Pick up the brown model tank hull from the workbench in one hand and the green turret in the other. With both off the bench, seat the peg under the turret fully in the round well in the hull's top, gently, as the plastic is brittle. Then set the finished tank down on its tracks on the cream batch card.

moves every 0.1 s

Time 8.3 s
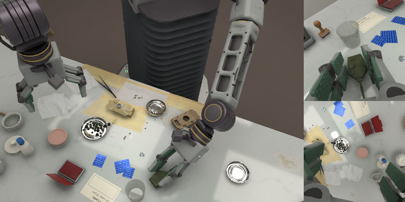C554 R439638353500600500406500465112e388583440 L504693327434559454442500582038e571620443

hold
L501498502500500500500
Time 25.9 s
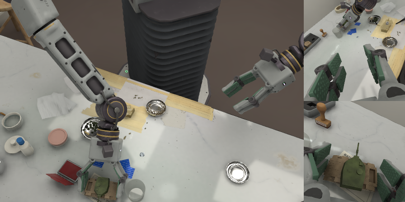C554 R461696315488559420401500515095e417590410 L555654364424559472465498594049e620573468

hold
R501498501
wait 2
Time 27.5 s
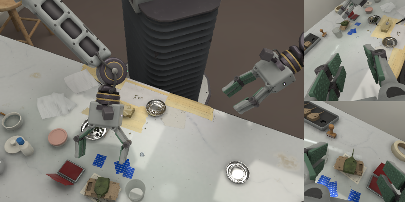C554 R464671330488559420401501515104e406576425 L555653364424559473465498594049e620573468

R501477513e496490511
R500488506e500495503
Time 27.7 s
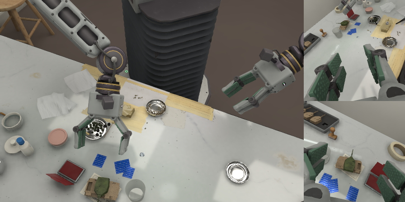C554 R464666333488559420401501515104e404574428 L555654364424559473465498594049e620573468

Re503498498
R500498501
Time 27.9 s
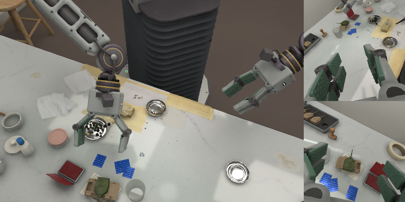C554 R464665333488559421401500515104e404574429 L555654364424559473465498594049e620573468

hold
hold
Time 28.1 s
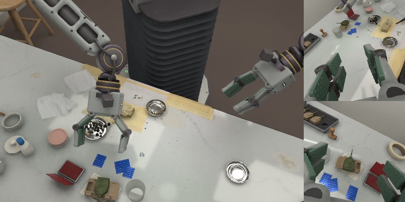C554 R464665333488559421401500515104e404574429 L555654364424559473465498594049e620573468

hold
hold
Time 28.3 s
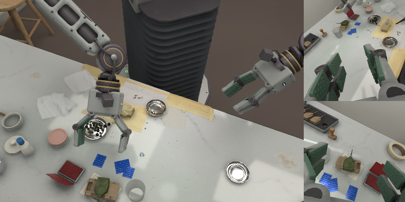C554 R464665333488559421401500516104e404574429 L555654364424559473465498594049e620573468

hold
hold
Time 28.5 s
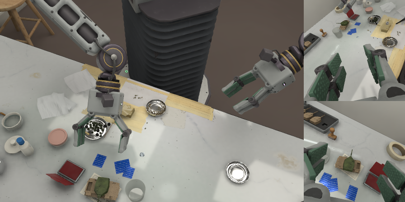C554 R464665333488559421401500516104e404574429 L555654364424559473465498594049e620573468

hold
hold
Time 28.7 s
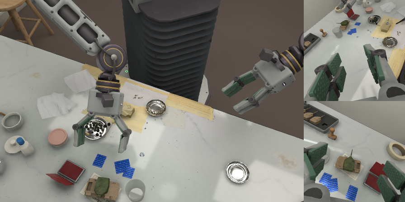C554 R464665333488559421401500516104e404574429 L555654364424559473465498594049e620573468

done
